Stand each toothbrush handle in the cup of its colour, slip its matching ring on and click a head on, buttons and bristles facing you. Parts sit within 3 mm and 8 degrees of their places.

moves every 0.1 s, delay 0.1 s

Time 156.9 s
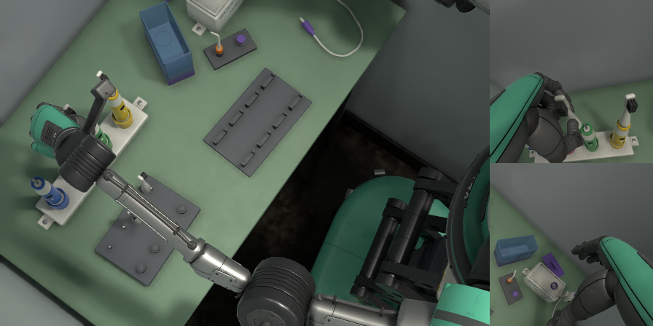C575 R511740408500600500410500543096t515488623i521606624m504606625r487607622l472604602e590754403 L434771344514591538593500464002t518466606i519443608m507455563r490457555l478458550e517747268

hold
hold
L502503504499500501500
L503506508498500502500
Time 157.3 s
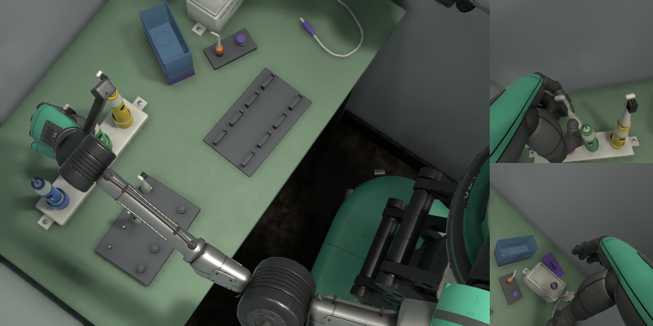C575 R511740408500600500410500543096t515488623i521606624m504606625r487607622l472604602e590754403 L434771344514591538593501464002t518466606i519443608m507455563r490457555l478458550e517747268

L504506509498500502500
L503506508498499501500
L502505504
L500504501
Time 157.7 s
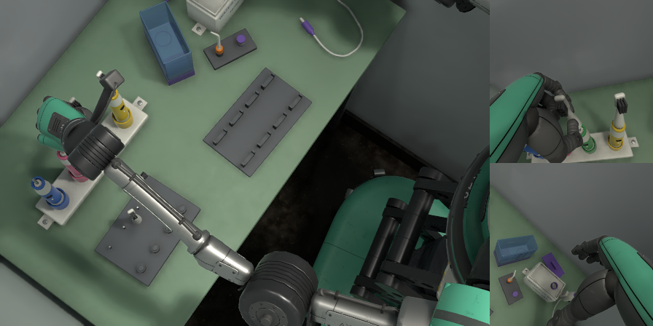C575 R511740408500600500410500543096t515488623i521606624m504606625r487607622l472604602e590754403 L436774347512593536593501464002t518466606i519443608m507455563r490457555l478458550e518748270

L500506500
L500507500
L500507500
L500507500
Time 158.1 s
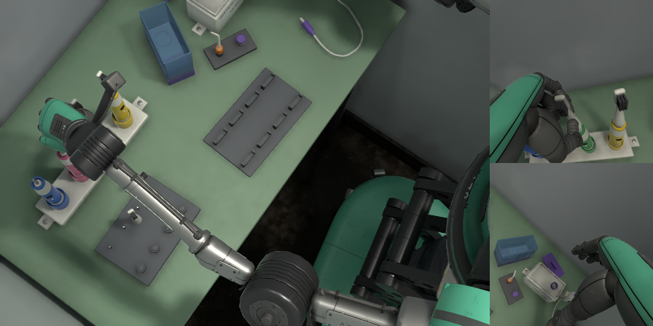C575 R511740408500600500410500543096t515488623i521606624m504606625r487607622l472604602e590754403 L435777347512593536593502464002t518466606i519443608m507455563r490457555l478458550e518749270

L501509500
L501510499
L500508500
hold
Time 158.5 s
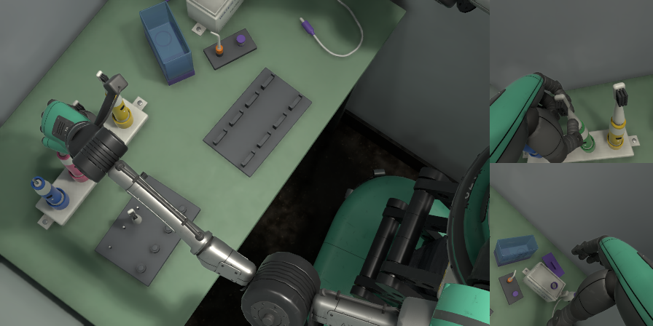C575 R511740408500600500410500543096t515488623i521606624m504606625r487607622l472604602e590754403 L436779347512593536593502464002t518466606i519443608m507455563r490457555l478458550e518750270

hold
hold
L500503500t501496499i500505498
L500502499t501500500i500501500
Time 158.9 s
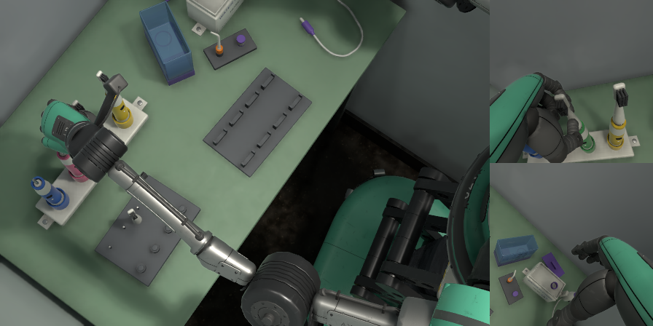C575 R511740408500600500410500543096t515488623i521606624m504606625r487607622l472604602e590754403 L436779347512593536593502464002t518466606i519443608m507455563r490457555l478458550e518750270

L500501500t500501500i500499500
L500500499500500500500t500502500i500498500
L499495496t500503500i500497500
L497491490t500504500i500497500
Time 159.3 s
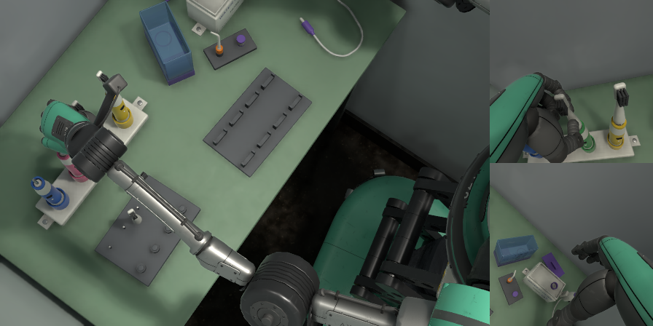C575 R511740408500600500410500543096t515488623i521606624m504606625r487607622l472604602e590754403 L435779347512593535593502464004t518468606i519442608m507455563r490457555l478458550e518750270

L498491481t499507501i499491500m500501504r500502504l500501503
L502496472501499500500t499504500m500500506e497512471
L508508465503496499500i498494499m500500506r500502507l501502506
L513518460504493499500m499500506r500500504l500501503
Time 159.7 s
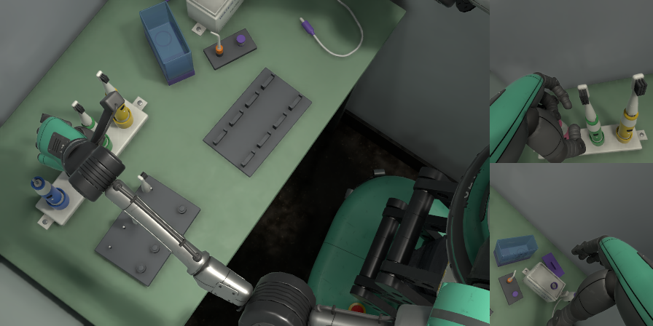C575 R511740408500600500410500543096t515488623i521606624m504606625r487607622l472604602e590754403 L436776338511592537594502466014t517474607i518433608m507456568r490459559l478459553e517752263

L516525458505491499500m499501505r500500504
L517527458506490498500l501501503
L518528459506490498500m500500502r500500502
L518529459505490498500i500501500r500500502
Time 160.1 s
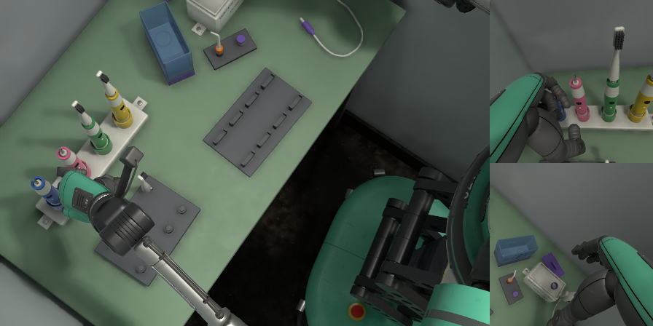C575 R511740408500600500410500543096t515488623i521606624m504606625r487607622l472604602e590754403 L442787320507589545598503479014t517474606i517432608m506457573r490459564l478461557e524767242

L518531461506490498500l500500502
L518532464506491498500r500501501
L517534470505491498500r500501501
L514534479504492499500
